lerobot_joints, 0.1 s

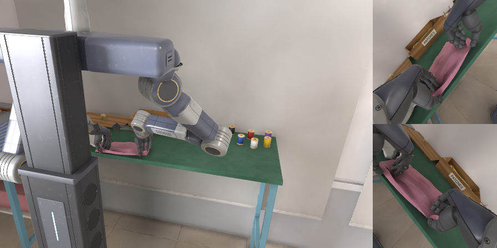R joints 46 43 -118 113 1 -70 65, 367 -19 16, 5 2 -100, 93 35 5, 18, tips 14 25 125, 21 59 125, 4 57 125, -13 58 121, -28 60 109. L joints -1 -25 -1 123 13 -59 -21, 344 147 16, 6 -2 -100, -94 33 -7, 20, tips 15 -23 125, 21 -59 126, 4 -55 126, -12 -60 121, -28 -59 109. Torso joints 597. Base. Camera -643 -456 631, 89 20 -40, 24 -97 4
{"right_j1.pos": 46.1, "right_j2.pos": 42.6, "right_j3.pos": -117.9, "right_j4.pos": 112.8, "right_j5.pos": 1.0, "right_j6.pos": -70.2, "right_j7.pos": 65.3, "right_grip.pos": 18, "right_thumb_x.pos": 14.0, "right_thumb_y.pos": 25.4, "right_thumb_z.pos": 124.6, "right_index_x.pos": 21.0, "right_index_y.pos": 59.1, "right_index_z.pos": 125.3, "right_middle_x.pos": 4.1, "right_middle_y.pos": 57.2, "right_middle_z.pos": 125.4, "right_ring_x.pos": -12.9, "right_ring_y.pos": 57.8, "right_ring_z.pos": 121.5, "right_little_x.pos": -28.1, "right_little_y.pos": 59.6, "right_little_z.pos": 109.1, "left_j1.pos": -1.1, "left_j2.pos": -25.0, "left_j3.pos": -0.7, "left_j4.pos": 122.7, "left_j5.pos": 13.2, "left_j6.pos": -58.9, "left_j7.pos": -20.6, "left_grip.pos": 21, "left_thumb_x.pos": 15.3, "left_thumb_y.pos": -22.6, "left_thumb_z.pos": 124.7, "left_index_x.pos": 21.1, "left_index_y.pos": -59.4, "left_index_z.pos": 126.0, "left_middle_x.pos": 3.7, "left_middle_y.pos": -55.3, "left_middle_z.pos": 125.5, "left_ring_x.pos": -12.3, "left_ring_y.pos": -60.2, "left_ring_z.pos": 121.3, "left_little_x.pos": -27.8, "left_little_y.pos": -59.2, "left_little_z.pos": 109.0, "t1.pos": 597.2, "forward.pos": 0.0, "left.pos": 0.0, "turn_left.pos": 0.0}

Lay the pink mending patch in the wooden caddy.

{"right_j1.pos": 46.3, "right_j2.pos": 42.4, "right_j3.pos": -118.4, "right_j4.pos": 112.2, "right_j5.pos": 0.1, "right_j6.pos": -69.7, "right_j7.pos": 65.6, "right_grip.pos": 0, "right_thumb_x.pos": 15.0, "right_thumb_y.pos": 32.9, "right_thumb_z.pos": 124.7, "right_index_x.pos": 21.0, "right_index_y.pos": 54.1, "right_index_z.pos": 125.4, "right_middle_x.pos": 4.1, "right_middle_y.pos": 52.2, "right_middle_z.pos": 125.4, "right_ring_x.pos": -12.9, "right_ring_y.pos": 52.8, "right_ring_z.pos": 121.5, "right_little_x.pos": -27.1, "right_little_y.pos": 54.6, "right_little_z.pos": 109.1, "left_j1.pos": -1.1, "left_j2.pos": -24.9, "left_j3.pos": -0.7, "left_j4.pos": 122.5, "left_j5.pos": 13.0, "left_j6.pos": -59.3, "left_j7.pos": -20.6, "left_grip.pos": 16, "left_thumb_x.pos": 15.3, "left_thumb_y.pos": -24.8, "left_thumb_z.pos": 124.7, "left_index_x.pos": 21.1, "left_index_y.pos": -59.3, "left_index_z.pos": 125.0, "left_middle_x.pos": 3.7, "left_middle_y.pos": -49.8, "left_middle_z.pos": 125.4, "left_ring_x.pos": -12.3, "left_ring_y.pos": -56.2, "left_ring_z.pos": 121.3, "left_little_x.pos": -27.9, "left_little_y.pos": -54.2, "left_little_z.pos": 109.0, "t1.pos": 596.7, "forward.pos": 0.0, "left.pos": 0.0, "turn_left.pos": 0.0}
